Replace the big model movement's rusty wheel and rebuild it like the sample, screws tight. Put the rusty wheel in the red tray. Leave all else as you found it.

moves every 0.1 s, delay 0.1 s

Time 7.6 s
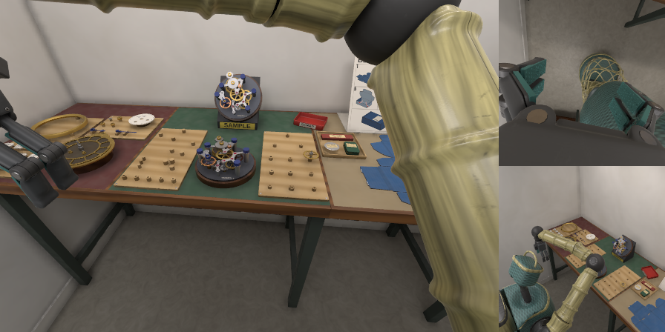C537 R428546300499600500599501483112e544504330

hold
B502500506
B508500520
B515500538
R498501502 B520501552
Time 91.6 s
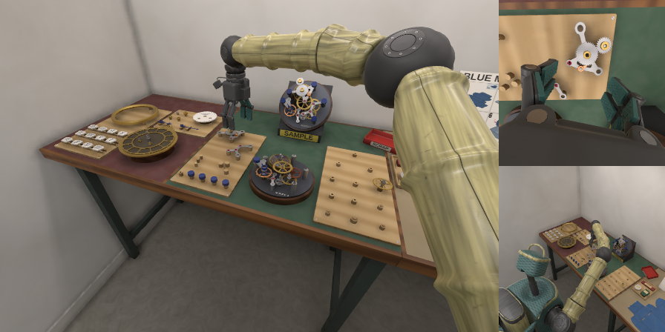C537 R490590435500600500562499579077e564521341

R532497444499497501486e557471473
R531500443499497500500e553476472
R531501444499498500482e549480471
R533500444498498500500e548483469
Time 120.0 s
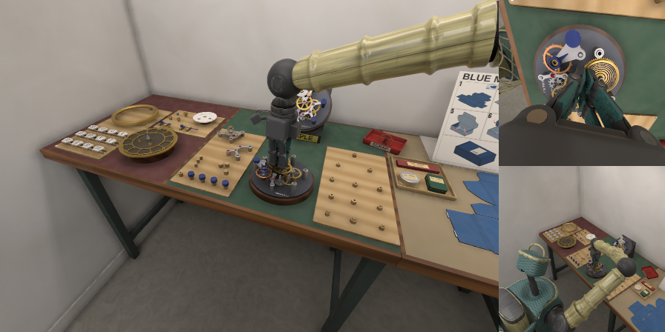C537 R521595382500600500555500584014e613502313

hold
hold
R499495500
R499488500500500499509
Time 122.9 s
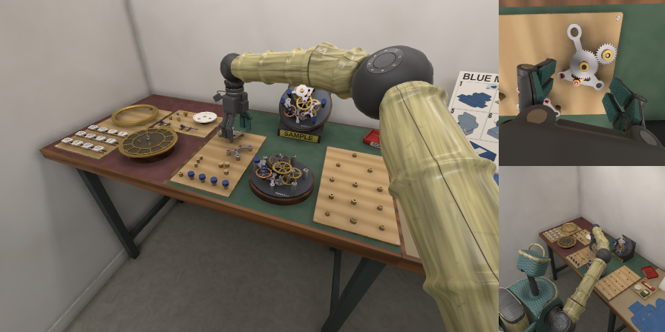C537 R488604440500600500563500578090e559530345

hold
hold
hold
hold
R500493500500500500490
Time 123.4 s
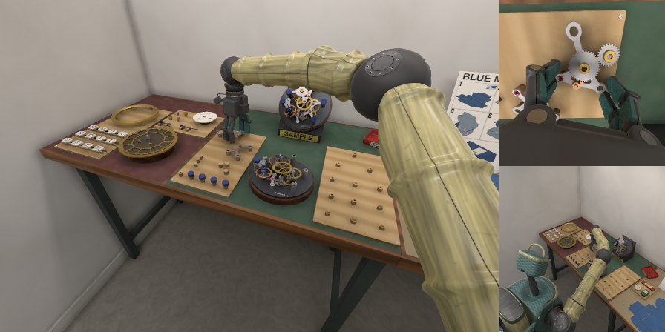C537 R488606440500600500563500578079e559531345

R500483499
R502469496e502487496
R506461491e510480491
R519468476e529471486
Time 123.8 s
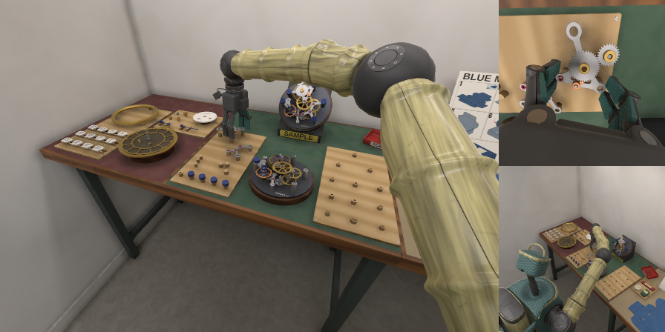C537 R488599440500600500563500578079e559528344

R531480461e548466479
R538490453e556468475
R539496450e556473474
R538500450e554477472
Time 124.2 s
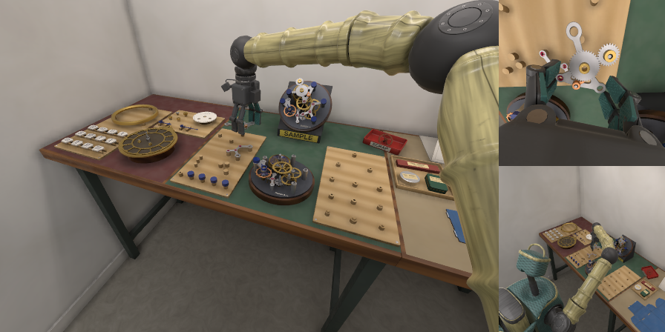C537 R501589423500600501563499578079e583511332

R539500450e551481471
R539499450e549484469
R538499451e546486468
R534499455e541489470
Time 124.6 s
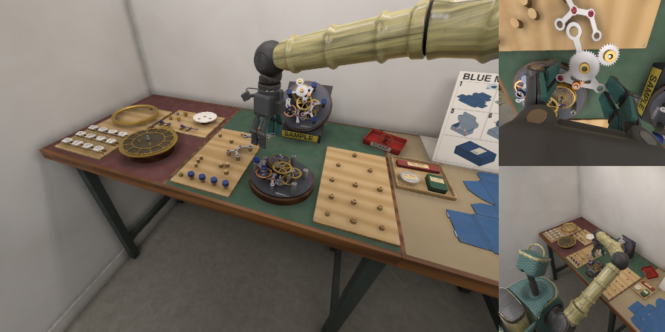C537 R516589404500600501563499578079e600505322

R529500462e534492474
R519504475e522497484
R511507486
R505506494
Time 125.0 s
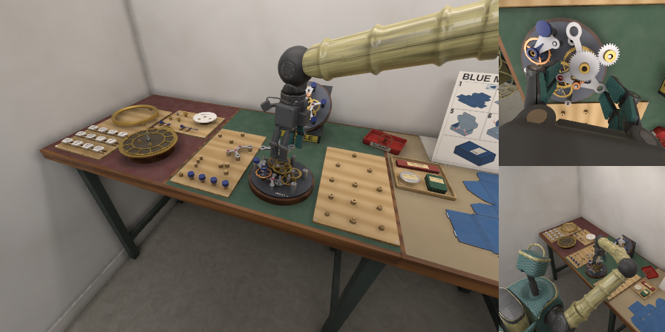C537 R529591387500600501562499578079e616501310

hold
hold
hold
hold
R499502500
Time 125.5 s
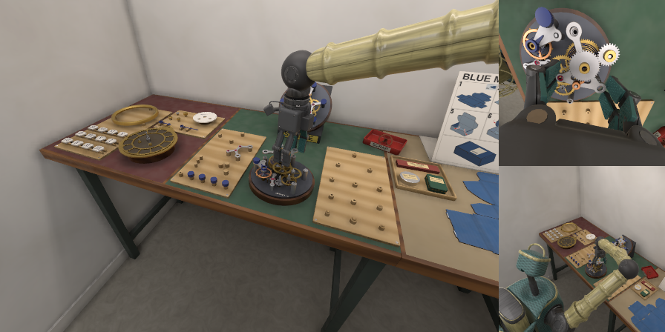C537 R530592386500600500563500578079e616501310

R499504500500501500500
R499505500
R499505500500500500500
R499505499
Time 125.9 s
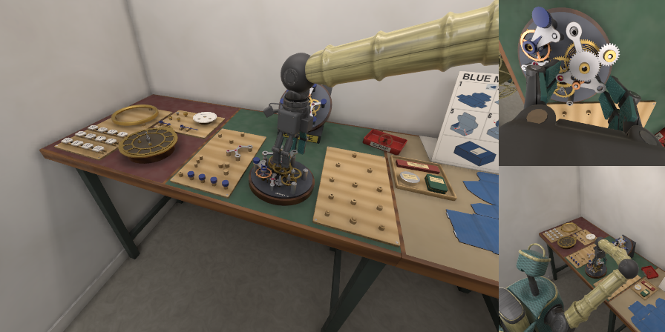C537 R530593387500600500563500577079e616502310

R500505500
R500504500
R500504500
hold
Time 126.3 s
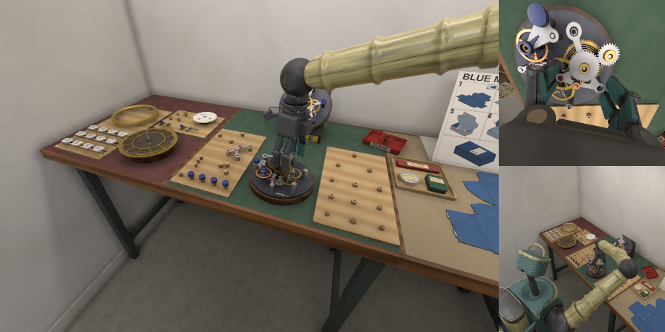C537 R530596387500600500563500578079e616502311

hold
hold
R499500500500500500511
hold
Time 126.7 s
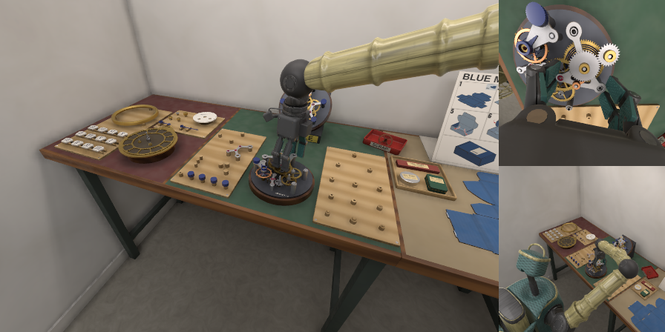C537 R529596387500600500563500578082e616502311

hold
R500500500
hold
R500496500
R500490500
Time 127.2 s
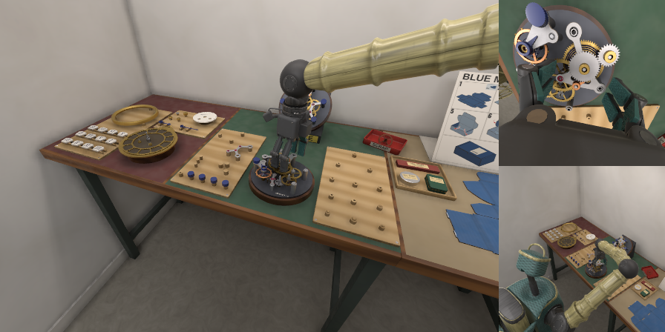C537 R529596387500600500563500578090e616502311

R494483504e496497500
R486479510500500500503e488497505
R474483519500499500500e475499514
R462492528500499500505e463503524
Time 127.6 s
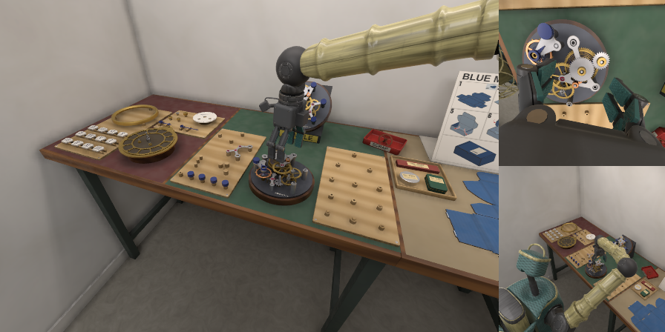C537 R526589390500600500563500578093e613501312

R455499534500499500500e456508530
R454501535500498500500e454511530
R455503534e453513528
R456507533501499500500e453516527
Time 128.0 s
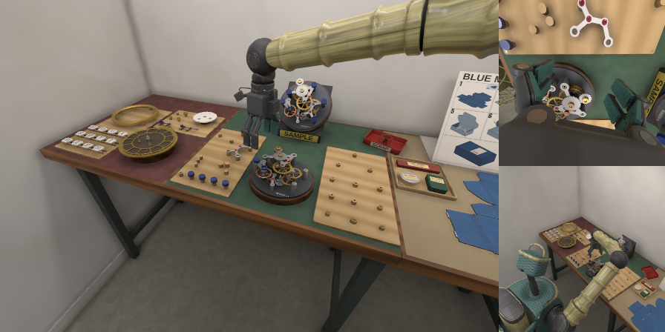C537 R507588404500600499561501579096e595504323

R467517525501499500500e466517521
R483529513501499500503e483516515
R495530504e495513509
R500522501
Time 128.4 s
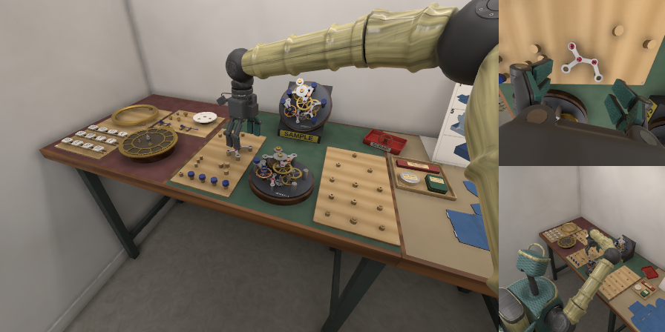C537 R495598413501600499560500580099e580512333

R500513499
hold
hold
R500500500
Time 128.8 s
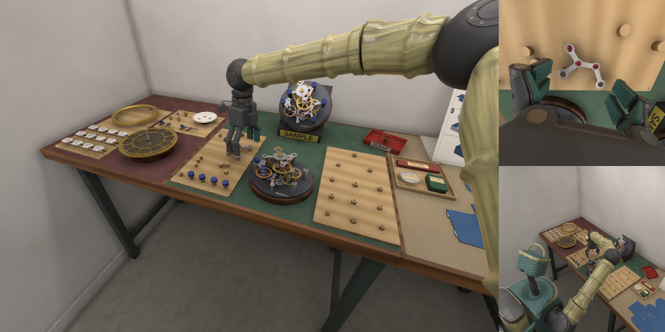C537 R495601413500600500560500580099e580513334

hold
R500503500
R500508500
R500512500
R500512501500500500481
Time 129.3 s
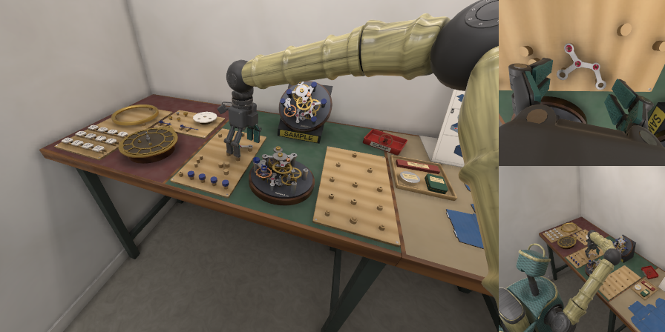C537 R495604413500600500560500580099e580514335

R500508500
hold
hold
R500501500
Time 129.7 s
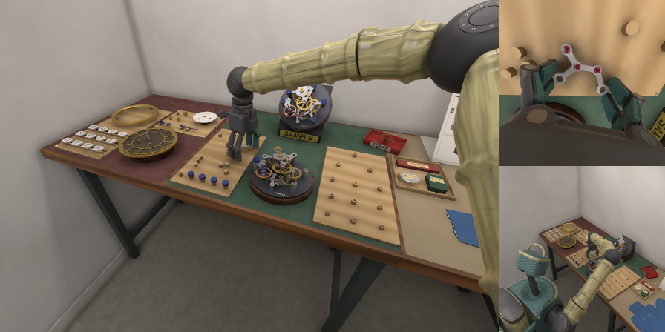C537 R495606413500600500560500580087e580515335

hold
R500501500500500500490
hold
hold
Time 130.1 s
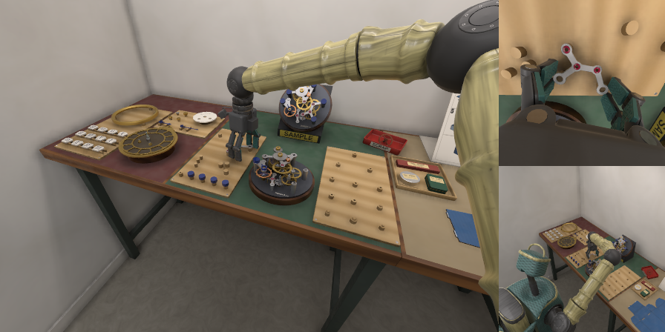C537 R495606413500600500560500580086e580515335

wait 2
R500494500
R500486500e502497498
R501473498e504491494
R505466494e508485489
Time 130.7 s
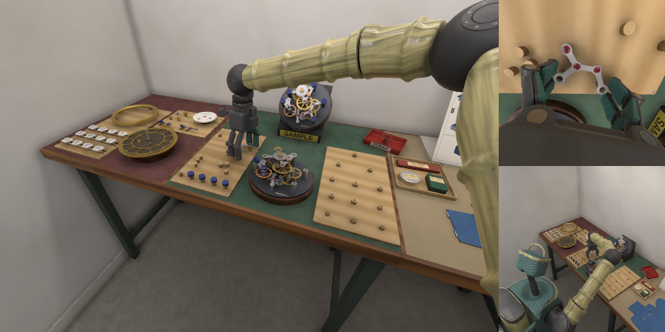C537 R495603413500600500560500580086e581513334

R516468481e521480482
R528478468e535479476
R536488460e543480472
R538496457e545484471
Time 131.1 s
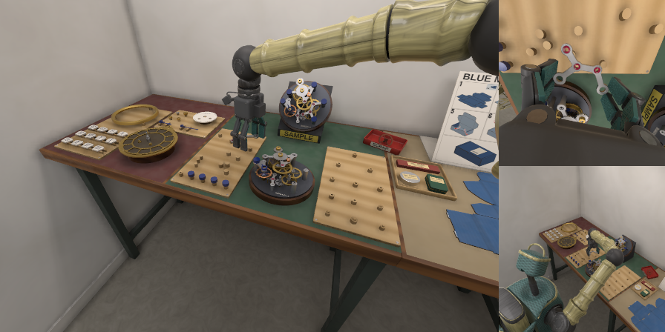C537 R504591403500600501560499580086e594504324

R538500456e544488470
R539501456e544490468
R539500456e543492467
R538500457499501500500e541493466
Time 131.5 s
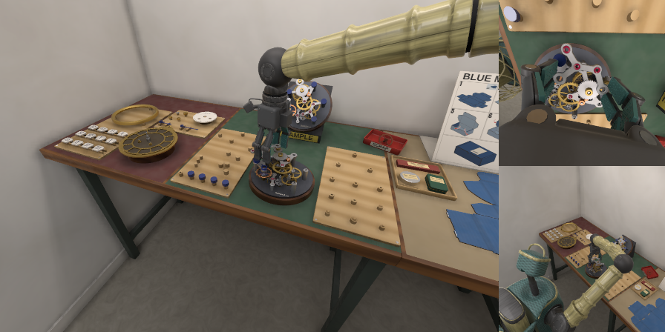C537 R521591384500600501560499580086e613499310

R533500461e536496469
R527501468
R517507481
R507511492
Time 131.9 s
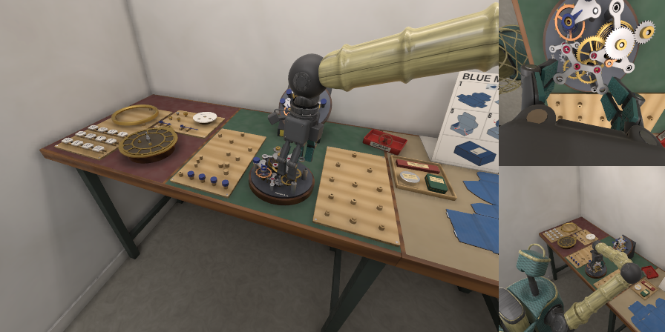C537 R533591370500600501561499579086e624498300

R501509498
R500503499
hold
hold
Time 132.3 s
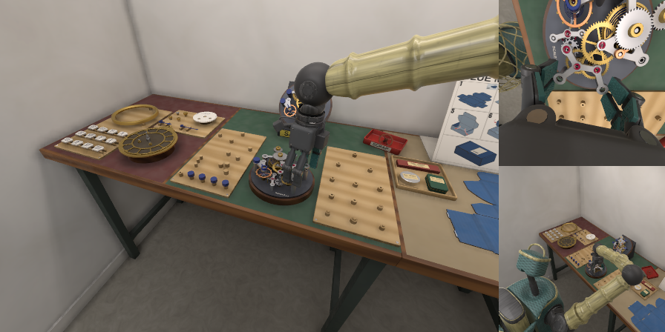C537 R535594368500600500561500579086e626498299

hold
R500502500
R501503500
R501504500
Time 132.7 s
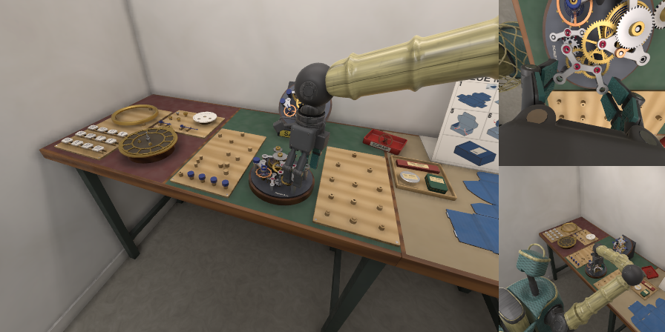C537 R535595368500600500561500579086e626498299

R500505500
R499505500
R499504500
R500502500
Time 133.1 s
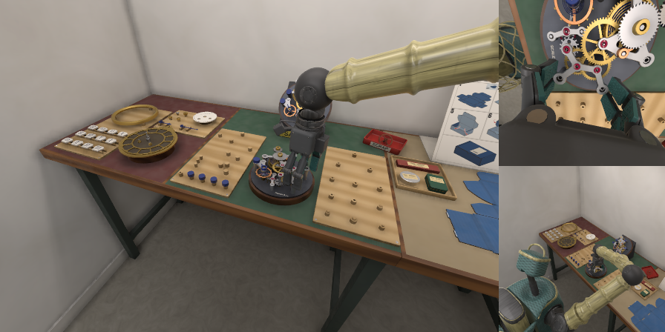C537 R535597368500600500561500579086e626499300

hold
hold
R500500500499500500512
hold
hold
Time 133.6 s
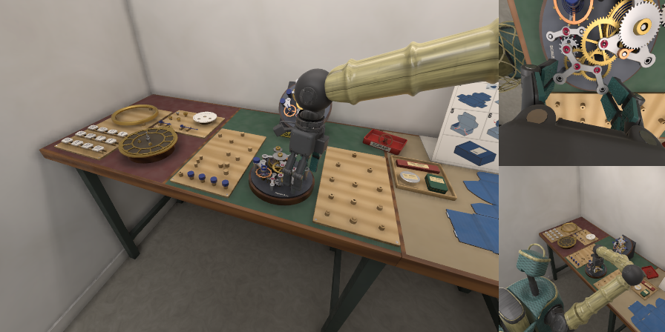C537 R535597368500600499561500580093e626499300

hold
R499499499
R499494500
R499486500501500500494e502498496
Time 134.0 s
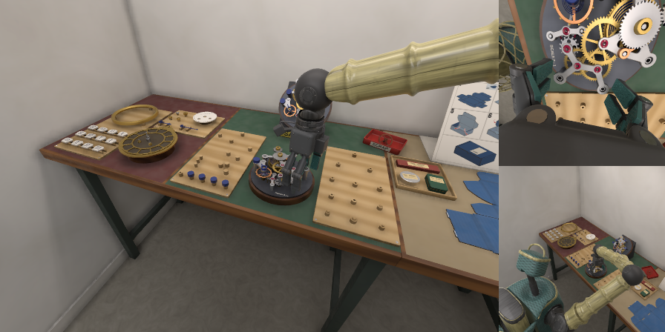C537 R535597368500600499561500580098e626499300

R490480501501499500500
R478478503500498500484
R460485507499496500500e471492517
R446494510500495500486e460495527
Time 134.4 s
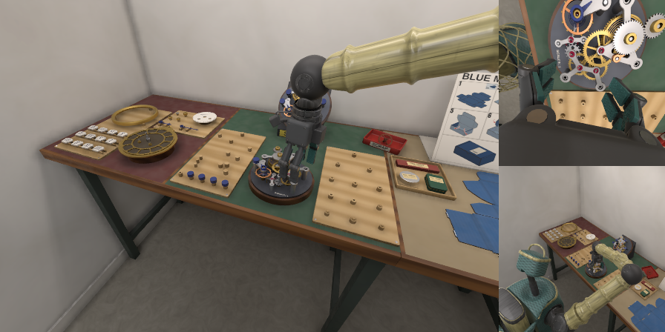C537 R529588369500600500559500581079e619496303

R440500510500494500500e453497530
R439501510500494500487e451499529
R437500510500494500500e450502527
R438501510500494500486e450504525
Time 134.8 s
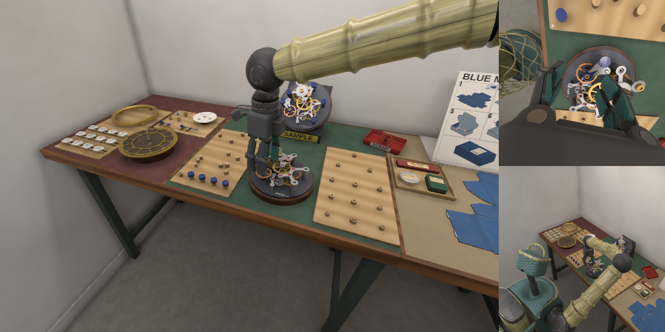C537 R503588373501600499551500586055e597496315

R439501510501494501500e450505523
R438500510501494501487e450506521
R438500510500494501500e448509520
R440502510500494501493e449511518
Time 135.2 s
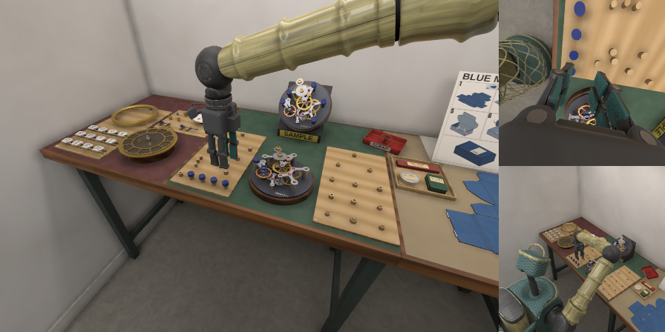C537 R475588378501600499543500590031e574498325

R450512508501494500500e456514516
R462523506501496500500
R479525504501498501500
R492521502
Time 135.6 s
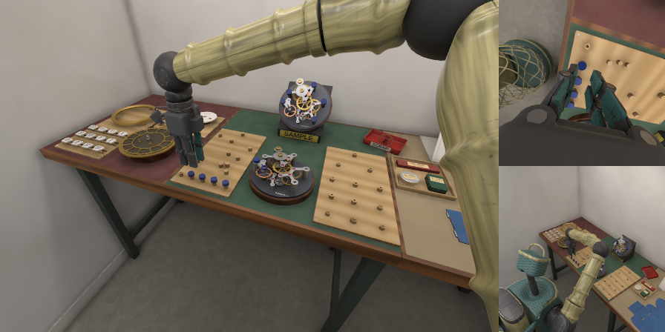C537 R456594380501600499537500593024e559504331

R500511500
R501504500
hold
hold
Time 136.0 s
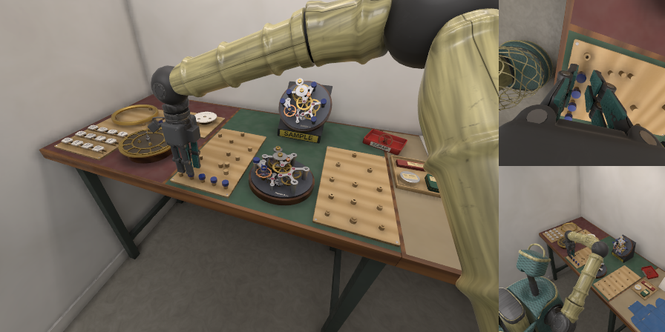C537 R455599381500600500536500593024e558505332

hold
hold
hold
R501500500
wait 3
R500505499
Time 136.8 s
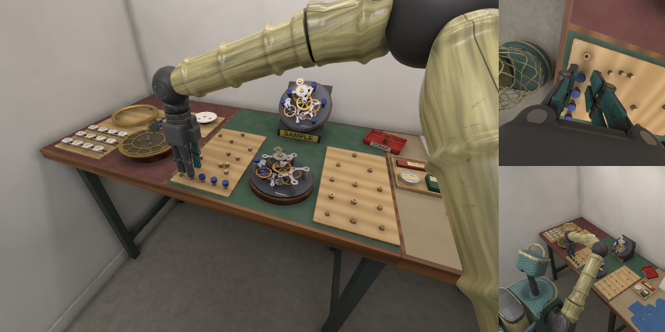C537 R455599381500600500536500593024e559505332

R500509498
R500511498
R499510499e500506504
R499507499
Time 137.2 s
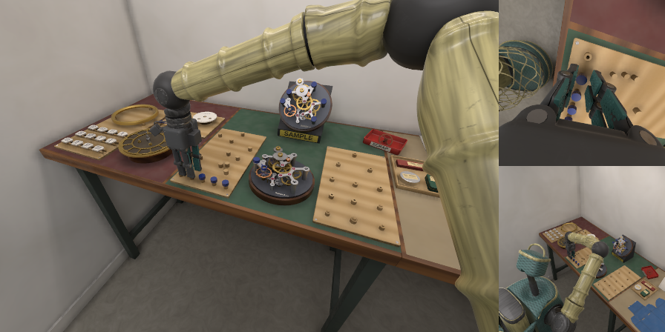C537 R455602380500600500536500593024e558506332

R500502500500500500488
hold
hold
hold
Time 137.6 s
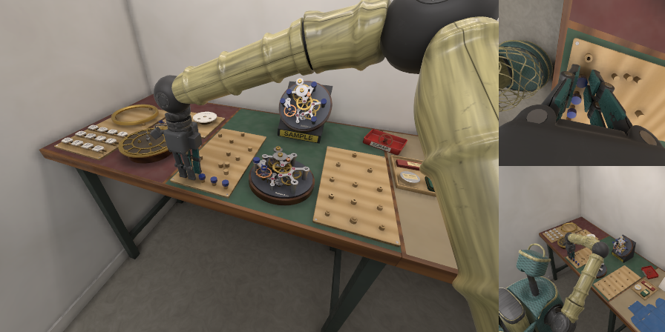C537 R455603380500600500536500593017e558507333

R500499500
R500493499500500500494
R500486500
R500474500
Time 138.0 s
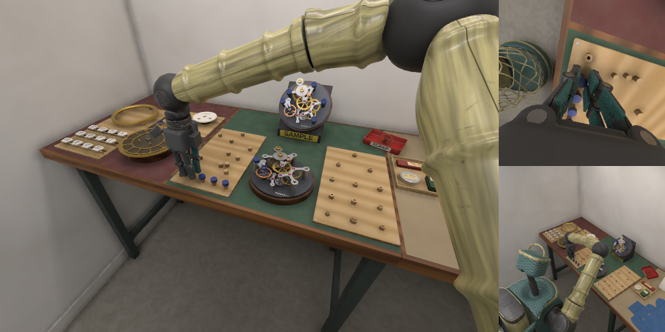C537 R455600380500600500536500593016e559506332

R503465501e506488492
R518464503500501500500e519488491
R536471507500503500500e531489490
R549484509499505500500e539493490
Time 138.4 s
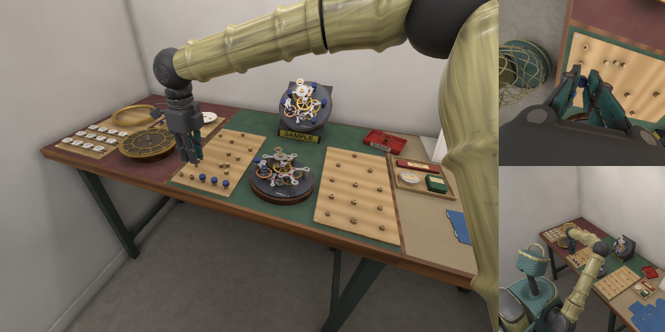C537 R463587382500600501538500592016e567500328

R555494510499505500500e543496491
R556499511500505500500e543499490
R557500511500505499500e542500489
R557500510500505499500e541501488
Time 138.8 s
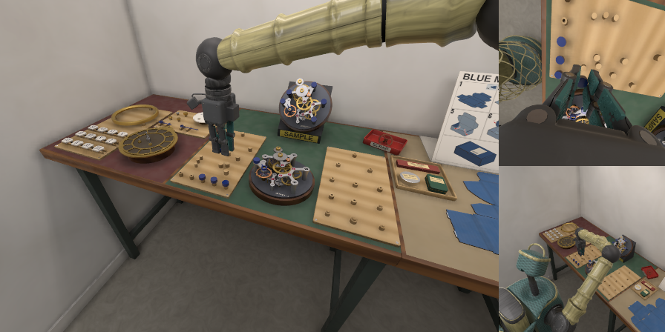C537 R487585387500600500545500589016e586500323

R555499510500505499500e539501488
R549500509500504499500
R539501507500503500500
R525505505500502500500
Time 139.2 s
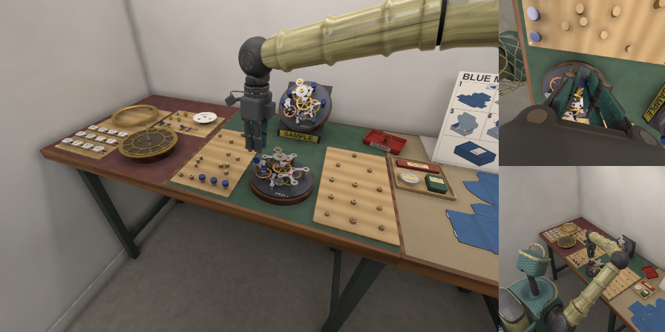C537 R509586390500600500551500586016e601500318

R513507502
R505506501500501499500
hold
hold
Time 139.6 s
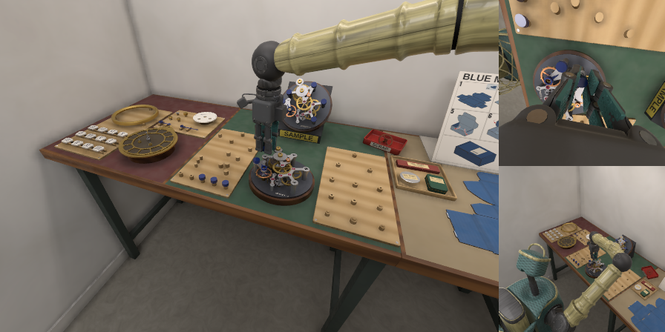C537 R512588391500600500552500585016e603501318

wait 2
R499501500
R499504499
R499505499
R499505499
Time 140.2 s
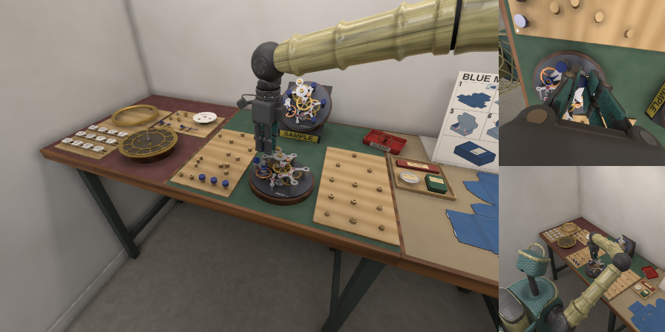C537 R512589391500600500552500585016e602501318

R499505499
R499506500e502506503
R500506500e502506503
R500505500
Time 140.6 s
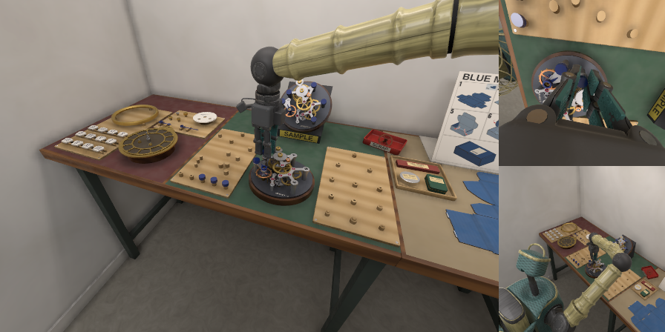C537 R512591391500600500552500585016e603502319

hold
hold
R500500500500514500500
R500500500500529500500
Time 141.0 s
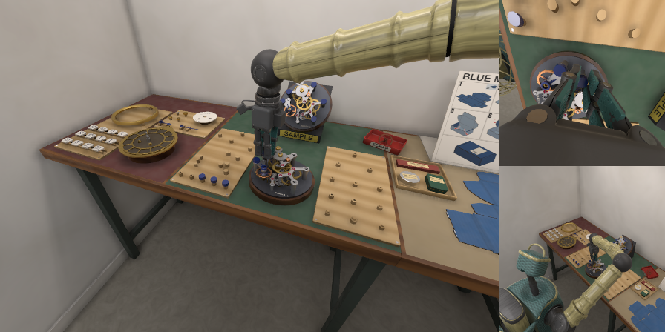C537 R512592391500600500552500585016e603503319

R500500500500534500500e488485494
R500500500500532500510
R500500500500520500506
R500500500500507499500
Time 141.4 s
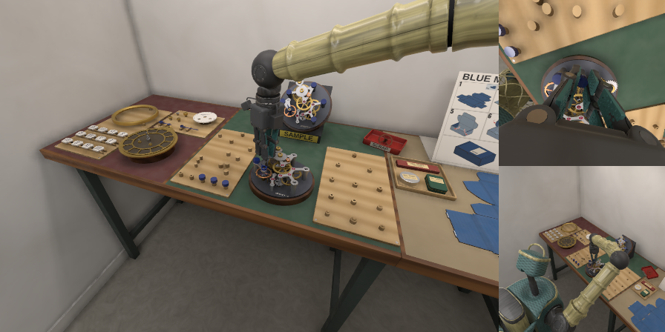C537 R512592391500600500586500551022e597496316

hold
hold
R502499501
R504499504e505504501
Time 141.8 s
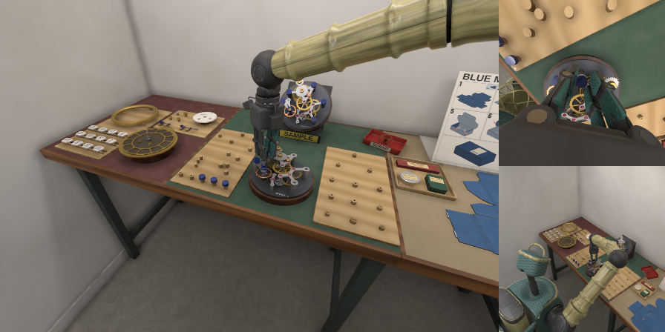C537 R512592391500600500588500548022e597496316

R499499511
R493500518
R489500514
R491500501
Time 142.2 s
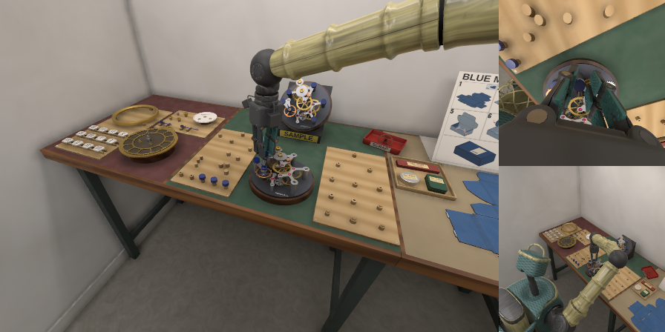C537 R511592395500600499588500548023e595498319

R499499487
R506499479e513494489
R508499476
R509499477
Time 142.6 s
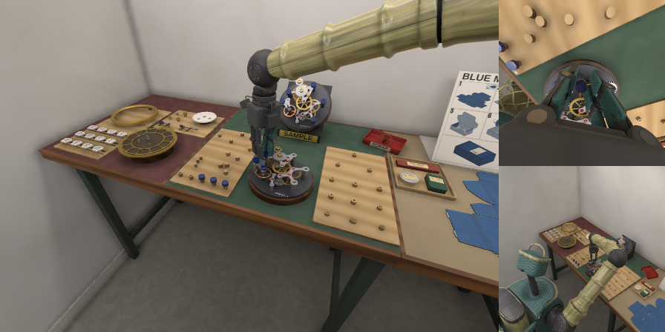C537 R511592392501600500587499548024e596496316

R510498487
R509498499
R501500512
R494501520
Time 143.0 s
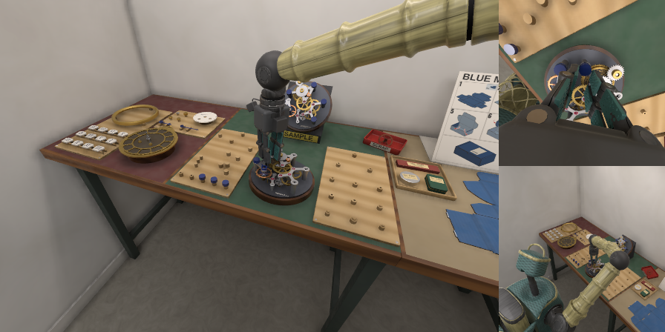C537 R515592387500600500587500549024e600495314

R491501524e488510515
R491501523
R490501513
R491501501
